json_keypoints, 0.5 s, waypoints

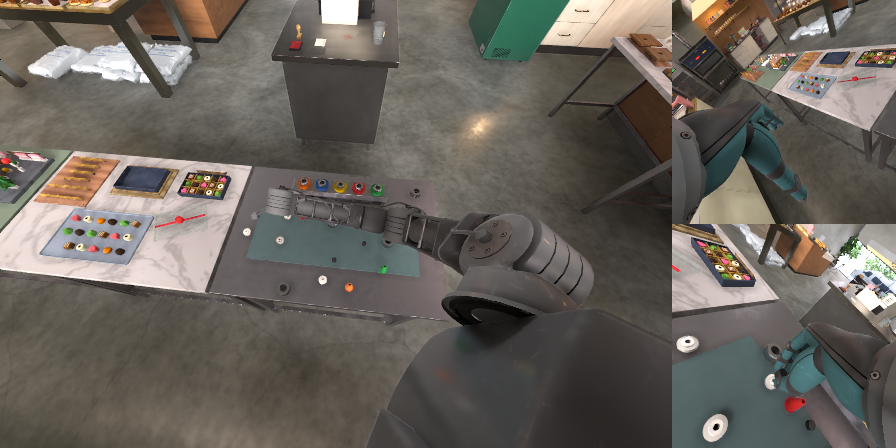R 601 -340 89, 0 0 -100, 76 -65 0, 10, tips 15 33 124, 25 56 126, 6 59 125, -10 42 56. L 553 292 437, 0 0 -100, -100 0 0, 96, tips 15 12 123, 21 -106 124, 4 -106 125, -13 -107 122. Base. Head -60 62. Camera 193 -56 819, 24 -41 -88, -86 -50 0
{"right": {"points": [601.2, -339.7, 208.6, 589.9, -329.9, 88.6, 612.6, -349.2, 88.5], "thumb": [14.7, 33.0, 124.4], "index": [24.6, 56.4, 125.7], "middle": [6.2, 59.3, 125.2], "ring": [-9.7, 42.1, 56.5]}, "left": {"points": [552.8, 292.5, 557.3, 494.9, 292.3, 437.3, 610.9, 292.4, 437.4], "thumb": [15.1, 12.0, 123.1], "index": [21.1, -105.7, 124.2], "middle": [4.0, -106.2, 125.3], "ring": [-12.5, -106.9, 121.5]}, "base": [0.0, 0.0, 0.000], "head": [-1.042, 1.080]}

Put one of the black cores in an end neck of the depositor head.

{"right": {"points": [611.2, -463.3, 223.6, 606.7, -454.3, 103.6, 615.5, -472.2, 103.6], "thumb": [16.7, 44.4, 120.8], "index": [22.9, 49.9, 123.5], "middle": [6.0, 54.6, 123.2], "ring": [-10.7, 42.9, 55.6]}, "left": {"points": [552.8, 292.5, 557.3, 494.8, 292.4, 437.3, 610.8, 292.4, 437.3]}, "base": [0.0, -0.1, 0.000], "head": [-1.041, 1.080]}
